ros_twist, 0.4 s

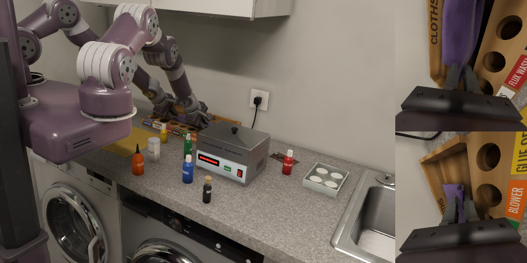R 664 -78 47, 68 -1 -74, -74 -1 -68, 18. L 660 89 46, 67 1 -74, -74 0 -67, 18. Base. Camera -429 -779 579, 76 51 -40, 57 -82 5

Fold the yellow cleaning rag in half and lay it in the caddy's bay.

right_twist: {linear: {x: -0.015, y: 0.000, z: 0.018}, angular: {x: 0.00, y: 0.00, z: 0.00}}
right_gripper: {position: 0.022}
left_twist: {linear: {x: -0.015, y: 0.001, z: 0.021}, angular: {x: 0.00, y: 0.00, z: 0.00}}
left_gripper: {position: 0.022}
cmd_vel: {linear: {x: 0.000, y: 0.000}, angular: {z: 0.000}}
